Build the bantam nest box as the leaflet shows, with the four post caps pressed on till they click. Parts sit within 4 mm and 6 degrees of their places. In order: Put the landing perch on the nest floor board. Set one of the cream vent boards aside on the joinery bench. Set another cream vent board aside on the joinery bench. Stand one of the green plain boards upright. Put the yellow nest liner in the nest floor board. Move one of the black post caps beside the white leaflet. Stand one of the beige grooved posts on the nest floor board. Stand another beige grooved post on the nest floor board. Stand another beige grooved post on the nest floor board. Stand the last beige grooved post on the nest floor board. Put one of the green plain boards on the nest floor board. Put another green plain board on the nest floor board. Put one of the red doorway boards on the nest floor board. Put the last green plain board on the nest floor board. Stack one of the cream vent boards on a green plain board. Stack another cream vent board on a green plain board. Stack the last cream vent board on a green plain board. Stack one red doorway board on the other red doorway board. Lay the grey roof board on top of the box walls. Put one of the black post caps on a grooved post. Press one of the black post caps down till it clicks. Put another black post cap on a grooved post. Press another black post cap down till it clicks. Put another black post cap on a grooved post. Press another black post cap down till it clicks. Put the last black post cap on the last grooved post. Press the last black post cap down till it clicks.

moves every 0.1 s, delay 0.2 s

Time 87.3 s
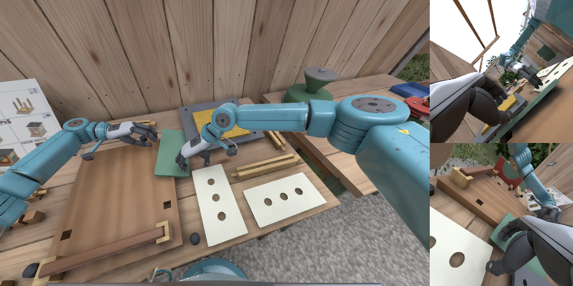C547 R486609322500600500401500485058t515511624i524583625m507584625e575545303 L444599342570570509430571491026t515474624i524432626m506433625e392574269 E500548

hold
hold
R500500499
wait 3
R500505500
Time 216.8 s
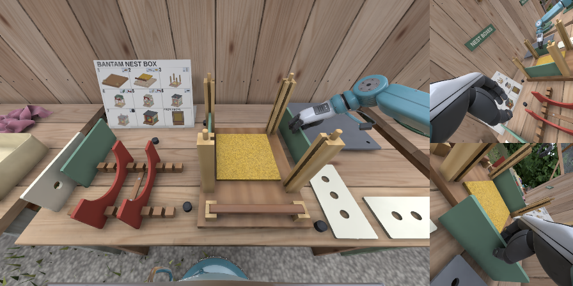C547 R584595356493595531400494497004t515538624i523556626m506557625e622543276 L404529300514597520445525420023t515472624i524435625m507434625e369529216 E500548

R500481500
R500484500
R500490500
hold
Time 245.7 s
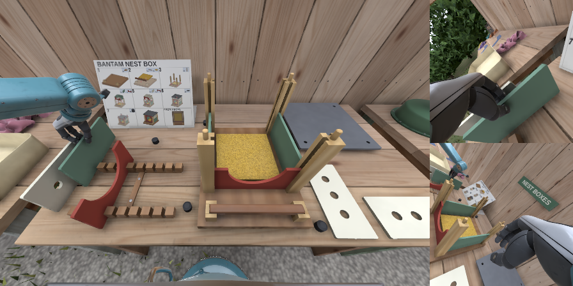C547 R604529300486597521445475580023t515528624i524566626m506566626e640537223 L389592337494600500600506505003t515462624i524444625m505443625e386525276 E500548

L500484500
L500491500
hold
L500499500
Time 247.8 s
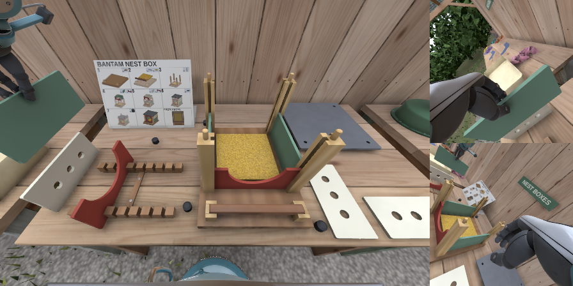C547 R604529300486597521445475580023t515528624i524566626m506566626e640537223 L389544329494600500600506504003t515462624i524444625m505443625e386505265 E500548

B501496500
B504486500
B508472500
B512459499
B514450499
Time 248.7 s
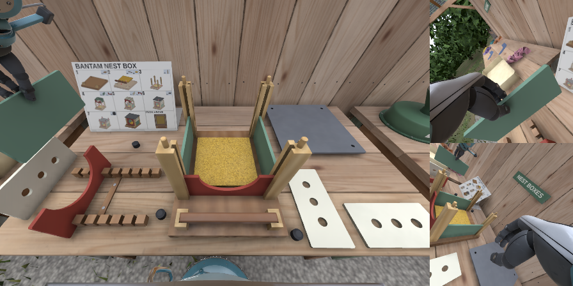C547 R604529300486597521445475580023t515528624i524566626m506566626e640537223 L389544330494600500600506504003t515462624i524444625m505443625e386505265 E500548

B510467499
B505481499
hold
hold
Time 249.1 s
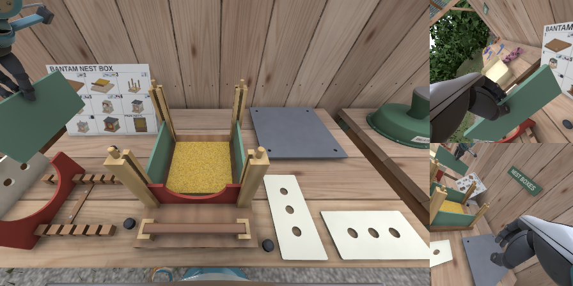C547 R604529300486597521445475580023t515528624i524566626m506566626e639537223 L388544329493600499600507504003t515462624i524444625m505443625e385505265 E500548

hold
Lt502477490i496513494m500510495
hold
hold
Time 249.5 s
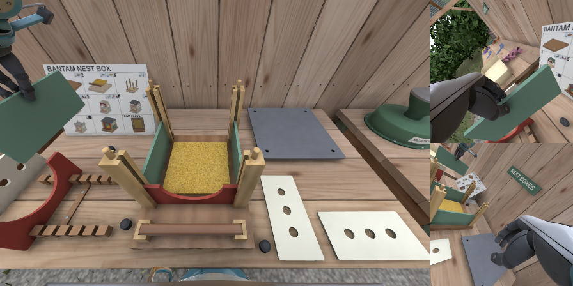C547 R604529300486597521445475580023t515528624i524566626m506566626e640537223 L389545330494600500600506504003t515462624i524444625m505443625e386505266 E500548

hold
hold
hold
L507491502500504500500
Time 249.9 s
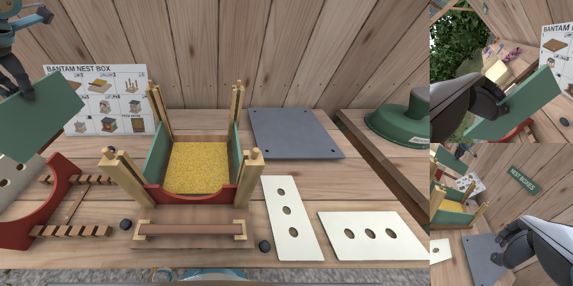C547 R604529300486597521445475580023t515528624i524566626m506566626e640537223 L389545330494600500600506504003t514462624i522444625m506443625e386505265 E500548

L514482504500508500500
L523471506500512500500
L530464508500515500500
L535462509500518500500i499512495e518478504
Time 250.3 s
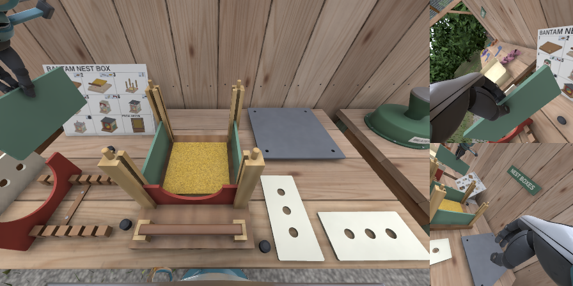C547 R604529300486597521445475580023t515528624i524566626m506566626e640537223 L391541330494600500600506498003t514462624i522444625m506443625e387504266 E500548

L537464510500519500500e519478503
L539468510500519500500
L541472511500518500500
L543476512500519500500
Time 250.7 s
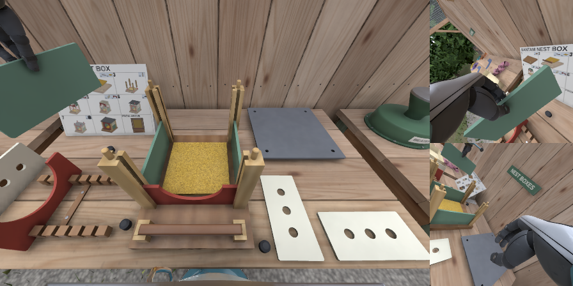C547 R604529300486597521445475580023t515528624i524566626m506566626e640537223 L405526334494600501596506474003t514462624i523444625m506443625e394496267 E500548

L544480512500519500500
L546486513500519499500e522489509
L548491513500518499500e523491510
L549494514500518500500e523494512
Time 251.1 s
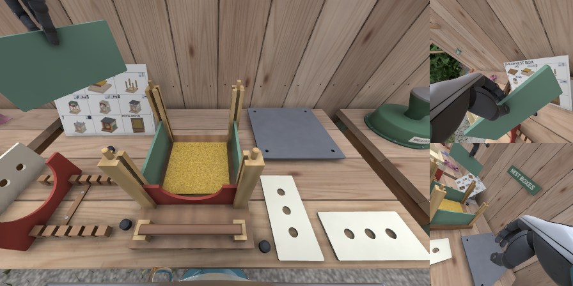C547 R604529300486597521445475580023t515528624i524566626m506566626e639537223 L423516339494600503586507449003t514462624i523444625m506443625e402490271 E500548

L550498514500519500500e523496513
L549499514500519500500e523497512
L548500513500519500500e523499512
L547500513501519499500e521501511
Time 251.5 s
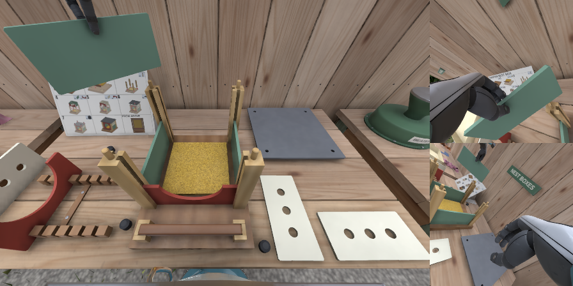C547 R604529300486597521445475580023t515528624i524566626m506566626e639537223 L443513345495600504569506428003t514462624i523444625m506443625e412487276 E500548

L545500513501519499500e521502511
L542499512500519500500e520503510
L539499511500519500500e519503510
L537500510500518499500e517504509
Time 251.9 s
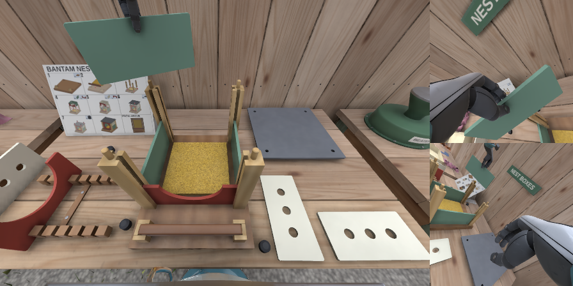C547 R604529300486597521445475580023t515528624i524566626m506566626e639537223 L463513351497600505547506412003t514462624i523444625m506443625e422487281 E500548

L535501510500518499500
L532503509500517500500
L528507508501516500500
L520513505501511500500
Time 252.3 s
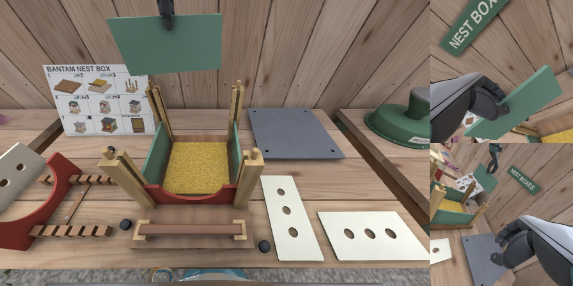C547 R604529300486597521445475580023t515528624i524566626m506566626e639537223 L479514355498600505521506402003t514462624i523444625m506443625e430489285 E500548

L511517503500506499500
L504511501500503499500
L501504500
hold
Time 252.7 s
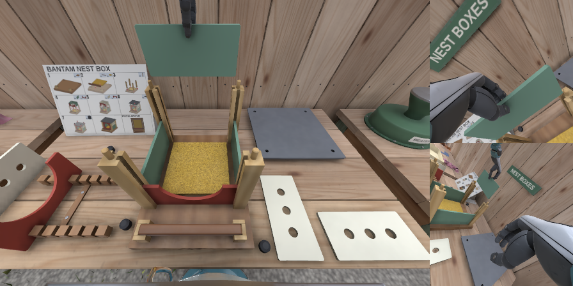C547 R604529300486597521445475580023t515528624i524566626m506566626e639537223 L488519358499600506505506400003t514462624i523444625m506443625e433492289 E500548

hold
Lt504478490i498512495
hold
L499499500
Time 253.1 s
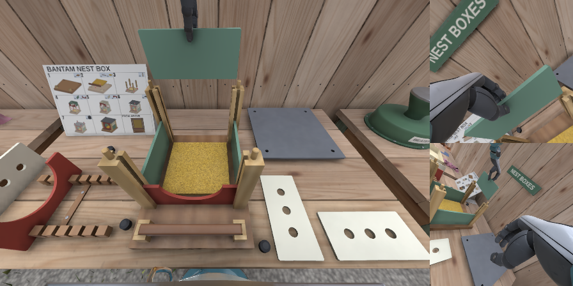C547 R604529300486597521445475580023t515528624i524566626m506566626e639537223 L488520358500600506504506400003t514462624i523444625m506443625e432493289 E500548

hold
L499499500
hold
hold
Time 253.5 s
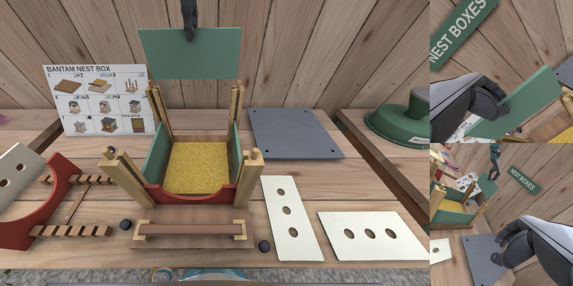C547 R604529300486597521445475580023t515528624i524566626m506566626e639537223 L488520358500600506504506400003t515462624i524444625m506443625e432493289 E500548

hold
L500505500500498501500
L500511500500497502500
L500516501500497502500
L499515501e498502501
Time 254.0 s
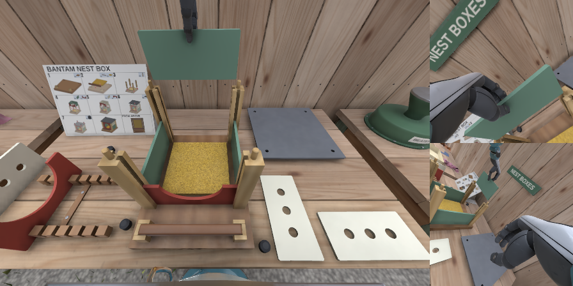C547 R604529300486597521445475580023t515528624i524566626m506566626e640537223 L488521358499600506505506400003t515462624i524444625m506443625e432493289 E500548

L499510500e498500500
L500503499
hold
hold
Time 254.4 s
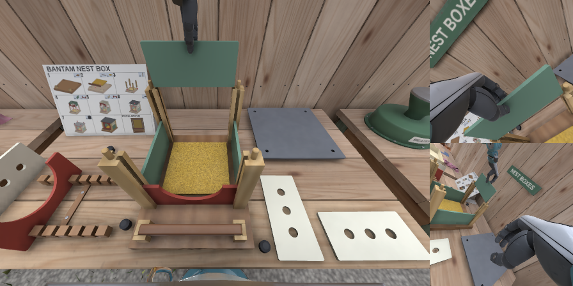C547 R604529300486597521445475580023t515528624i524566626m506566626e640537223 L488526358497600506507506400003t515462624i524444625m506443625e432494290 E500548

hold
L501500500
L501502500500501500500
L501503500
L500503500t504478491i497513495
L500502500
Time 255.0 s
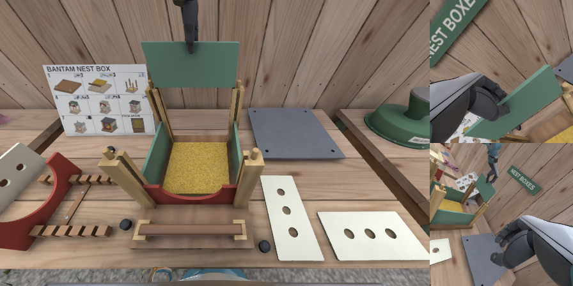C547 R604529300486597521445475580023t515528624i524566626m506566626e639537223 L488527358497600506507506400003t515462624i524444625m506443625e431494290 E500548

L500503500
hold
hold
hold
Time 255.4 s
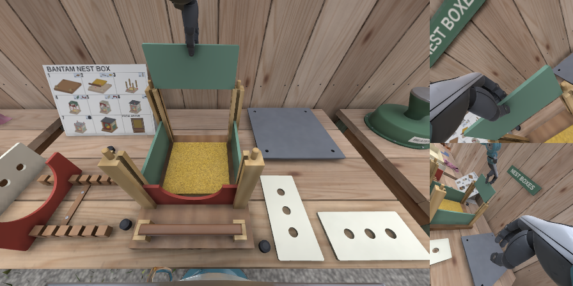C547 R604529300486597521445475580023t515528624i524566626m506566626e639537223 L488528358497600506506506400003t515462624i524444625m506443625e431495290 E500548

L500495500
L500492500
L500492500
L500494500
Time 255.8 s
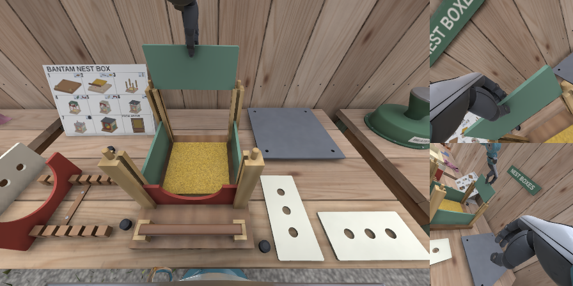C547 R604529300486597521445475580023t515528624i524566626m506566626e639537223 L488528358497600506506506400003t515462624i524444625m506443625e431495290 E500548

L500496500
hold
hold
hold
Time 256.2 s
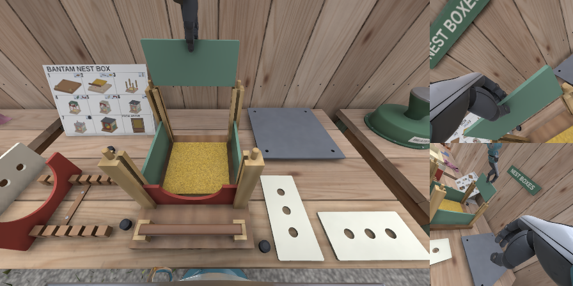C547 R604529300486597521445475580023t515528624i524566626m506566626e639537223 L488525358497600506506506400003t515462624i524444625m506443625e432494290 E500548

L500502499500500499500
L500505499
L499505500500499499500
L499504500
L500503500
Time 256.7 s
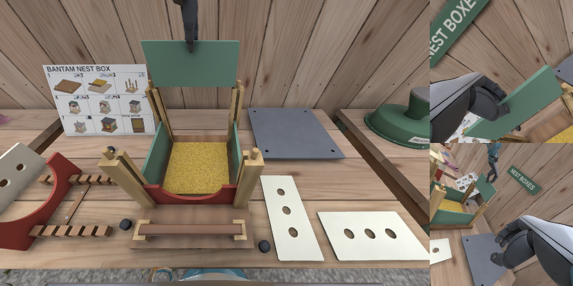C547 R604529300486597521445475580023t515528624i524566626m506566626e639537223 L488526358498600506506506400003t515462624i524444625m506443625e431494290 E500548

L500503500
L500502500
hold
hold
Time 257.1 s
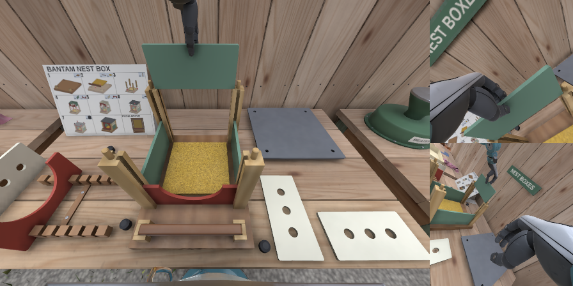C547 R604529300486597521445475580023t515528624i524566626m506566626e639537223 L488528358499600506507506400003t515462624i524444625m506443625e431495290 E500548

hold
L500508500
L500518500
L500528501
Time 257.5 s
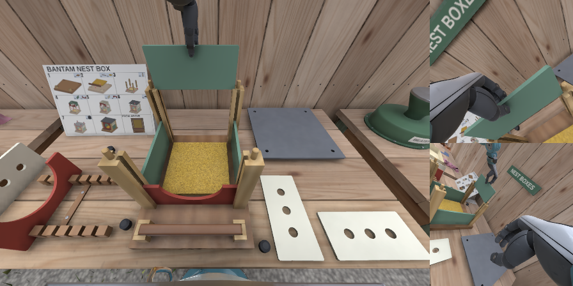C547 R604529300486597521445475580023t515528624i524566626m506566626e639537223 L488528358499600506507506400003t515462624i524445625m506443625e430495290 E500548

L500534500e493511505
L500538500e494511505
L499540500e494513506
L500540500e495514506
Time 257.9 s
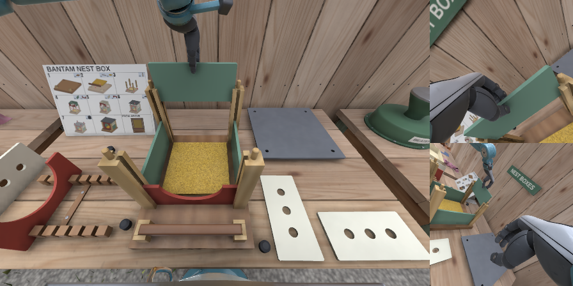C547 R604529300486597521445475580023t515528624i524566626m506566626e639537223 L488541358499600506507506400003t515462624i524445625m506443625e428499292 E500548

L500539500e496516507
L500539500e497516507
L500539500e499516507
L500540500e499518507
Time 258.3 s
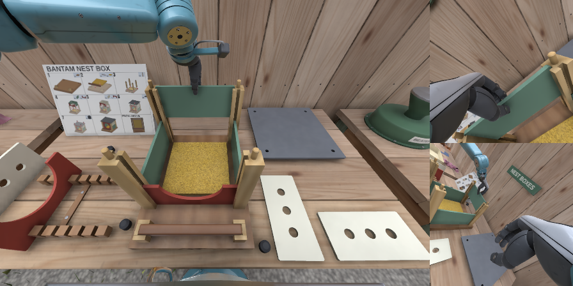C547 R604529300486597521445475580023t515528624i524566626m506566626e639537223 L488558358499600506507506400003t515462624i524445625m506443625e426505295 E500548

L500540501499501500500e500518507
L500538501i497514494e501518507
L499536500500500499500e501516506
L500529500
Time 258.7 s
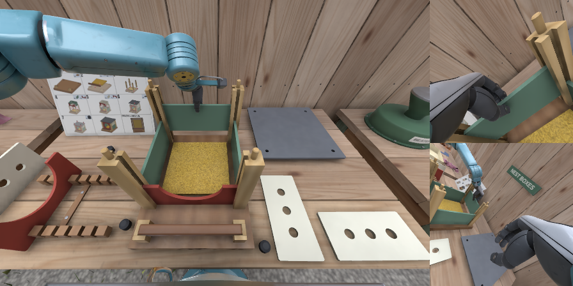C547 R604529300486597521445475580023t515528624i524566626m506566626e639538223 L488574358499600505507505400003t515462624i524445625m506443625e426512298 E500548

L500520500
L500513500
L500509499
L500504500
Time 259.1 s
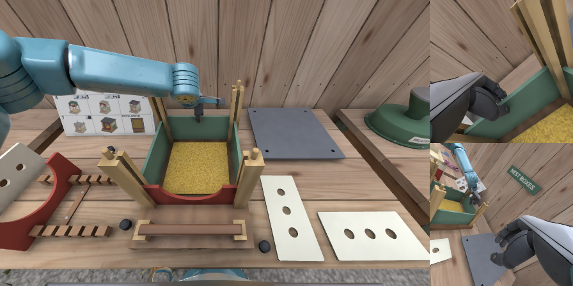C547 R604529300486597521445475580023t515528624i524566626m506566626e639537223 L488586358499600505507505400003t515462624i525445625m506443625e426518300 E500548

hold
hold
R494508499500497499500t500498501i500502500m500502500 L500501500t503483493i497511495m500508496
R487518497499493498500t500492501i500508500m500508500 Lt501494498i499504499m500503499
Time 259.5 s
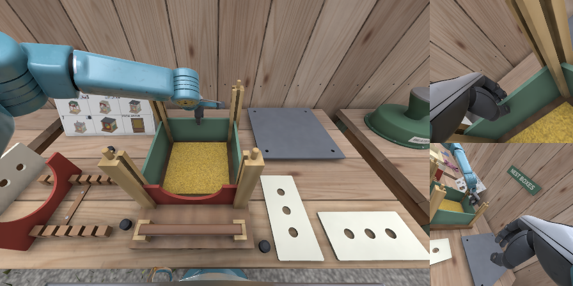C547 R604529300486597521445475580023t515528624i524566626m506566626e639537223 L488587359500600505507505400003t515462624i525445625m506443624e426519300 E500548

R480529495498489498500t500487500i500513500m500513500 Lt500501500i500499500m500499500
R474537494498486497500t501485500i500515500m500515500 Lt500501500i500498500m499498500
R471541494498485497500 Lt500501500i500498500m500498500
R470542493498484497500 L500499500t500502500i500498500m500498500
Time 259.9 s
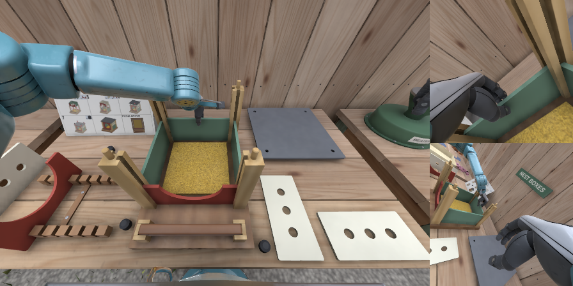C547 R598538299487598518436478573042t515519625i524576626m507576626e639539221 L488587359500600505507505400006t515464624i525444625m507442625e426519300 E500548

R470543493498484497500 L500489499t500505500i500494500m500495500
R470543493498484496500 L499477498t500507500i499492500m500493500
R470542493498484496500 L495465496501501500500m500495500
R469542493498484496500 L491457493501503500500e485476488
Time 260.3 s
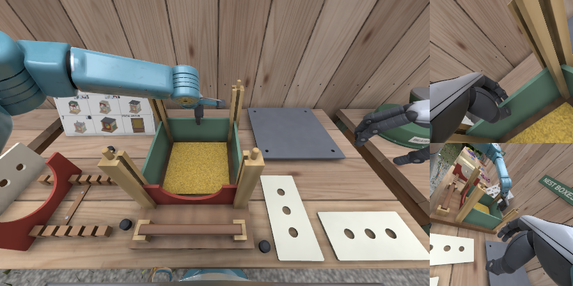C547 R585556296489599512420484557058t515511625i524583626m507583626e639539218 L488585358499600505507505400014t515468624i525439625m506438625e426519300 E500548

R469542493498484497500e502500519 L485452489501504500500e480473484
R470542493498484497500 L481451486501505500500e474475480
R470542493498485496500 L479452485501505500500e472480479
R469543493498485496500 L478451485501506500500e472482477
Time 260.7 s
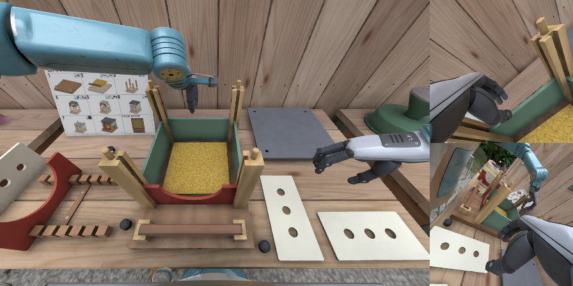C547 R572574293492599507408490537058t515511625i524583626m507584626e640538224 L483567355500600507502507400022t515472624i524434625m506435625e420510295 E500548

R470542493498485497500 L476453484501506500500e472485476
R472542493498485497500 L474455482502507499500e470489474
R474540494499486497500 L470458480502507499500
R477538495499488497500 L466464477502507500500
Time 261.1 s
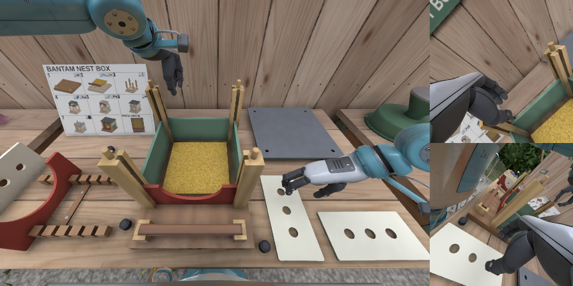C547 R560592289496600502401496516058t515511625i524583626m507584626e639537238 L474546348501600509494509401023t515472624i524434625m506435625e408502286 E500548

R484532496499492498500 L462470474502508500500
R492524498500496499500 L459477472501508500500
R497513499500498500500 L457485470501508499500
L455491469502508499500e463523459
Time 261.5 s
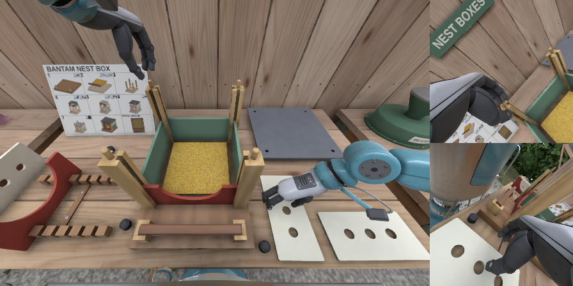C547 R552607287500600500400500501058t515511625i524583626m507584626e635540254 L459532338503599513483513402023t515472624i524434625m506435625e394502273 E500548

L454496469502509500500e466527457
L454499469502509500500
L454500469502509500500
L454500469502509499500
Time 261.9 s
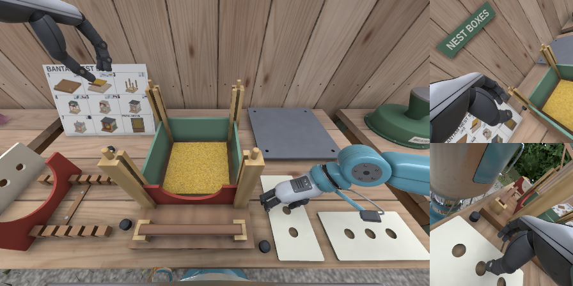C547 R551609287500600500400500500058t516511625i524583626m507584626e635541256 L441528325506599516471517406023t515472624i524434625m506435625e378511256 E500548

L454500468502510499500
L454500469502510500500
L455500470502511500500
R500500500 L457500472502511500500
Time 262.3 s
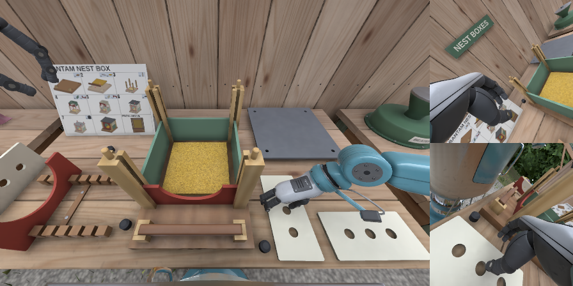C547 R551609287500600500400500500058t516511625i524583626m507584626e635541256 L422528312510598518458521411023t515472624i524434625m506435625e369527239 E500548

L465500477502509500500
L475500483501506500500
L487500492500503500500
L496500498500501500500
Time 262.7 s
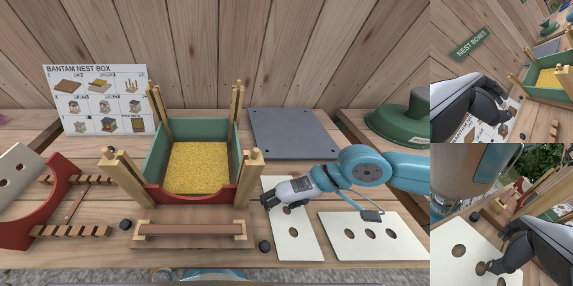C547 R551609287500600500400500500058t516511625i524583626m507584626e635541256 L406528301513597521447525419023t515472624i524434625m506435625e368538227 E500548

L500500500
hold
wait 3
R499500500
hold
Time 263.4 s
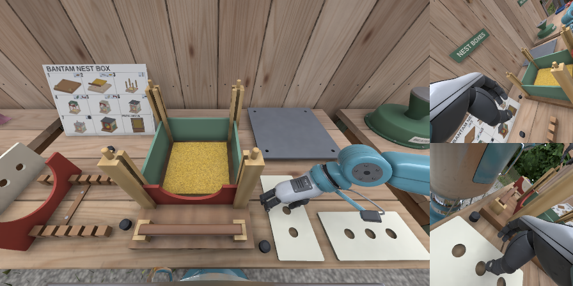C547 R551609287500600500400500500058t516511625i524583626m507584626e635541256 L404528300514597521445525420023t515472624i524434625m506435625e368540225 E500548

hold
hold
R500506500
R500513500
R500517500
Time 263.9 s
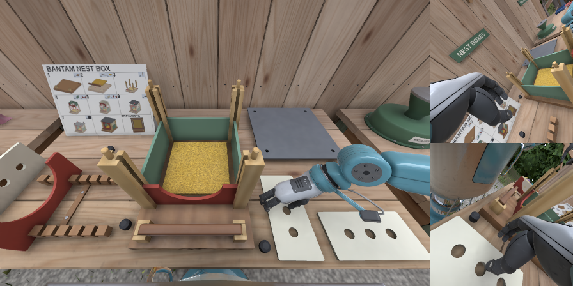C547 R551609287500600500400500500058t516511625i524583626m507584626e635541256 L404528300514597521445525420023t515472624i524434625m506435625e368540225 E500548

R501518500
R501516500
R500514500
hold
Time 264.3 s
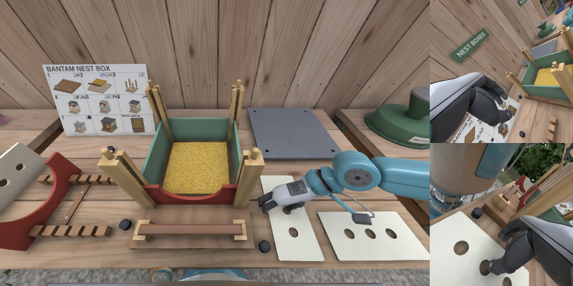C547 R551615287500600500400500500058t515511625i524583626m507584626e634543257 L404528300514597521445525420023t515472624i524434625m506435625e368540225 E500548

R500503500
Rt500506500i500495500m500494500
Rt500512500i500489500m500489500
Ri500488500m500488500
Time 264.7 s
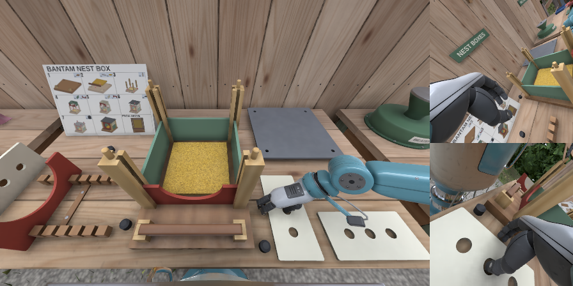C547 R551618287500600500400500500058t516510625i524583626m507583625e634544258 L404528300514597521445525420023t515472624i524434625m506435625e368540226 E500548

Rt500511500i500487500m500488500
Rt500512500i500486500m500501500
Rt500505499i499497499m500498499
Rt500513497i499495498m500495498
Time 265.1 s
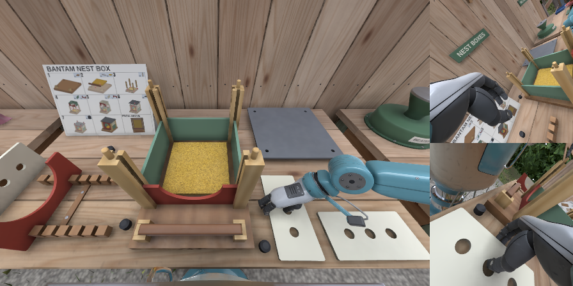C547 R551618287500600500400500500043t515515625i524573626m507572626e633544258 L404528300514597521445525420023t515472624i524434625m506435625e368540226 E500548

R502504499500500499500t501521495i498491497m499490497
Rt502522495i498489497
Rt502523495i498487497m499488497
R501499500
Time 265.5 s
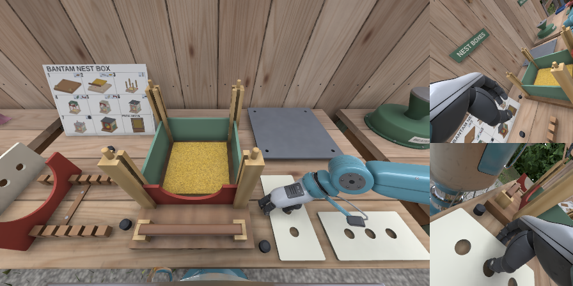C547 R551618287500600500400500500041t515516624i524572626m507572625e634544258 L404528300514597521445525420023t515472624i524434625m506435625e368540226 E500548

R501493501i499487497
R501483501
R500473500
R500467499e504486493
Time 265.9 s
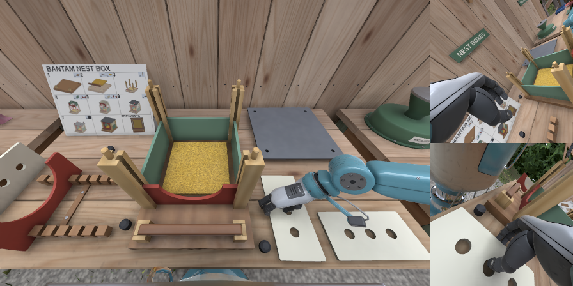C547 R551617287500600500400500500040t515516624i524572625m506572625e634544258 L404528300514597521445525420023t515472624i524434625m506435625e368540225 E500548

R500463500
R500466500
R499472500
R500482500
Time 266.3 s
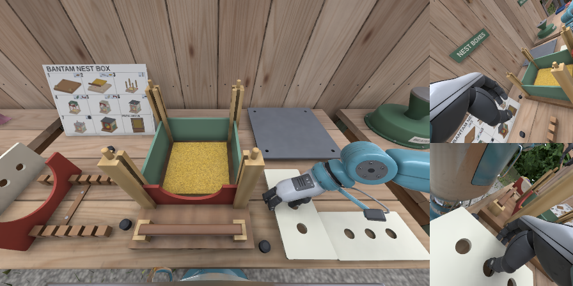C547 R551604287500600500400500500040t515516624i524571625m506572626e635539255 L404528300514597521445525420023t515472624i524434625m506435625e368540225 E500548

R500492500
hold
hold
R498489502498502499500 L509497500499500500500t500503500i500497500m500496500
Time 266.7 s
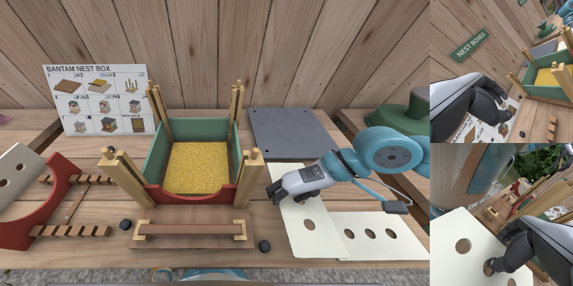C547 R551596287500600500400500500040t515516624i524571625m506572626e636537253 L404528300514597521445525420023t515472624i524434625m506435625e368540225 E500548

R497476505495505498500 L519493500497500499500t500505500i500495500m500495500
R495463509493508497500 L531488500496499498500m500495501
R494454510490510497500 L539485500495499497500
R493449511489511497500e490477519 L544484499494499496500
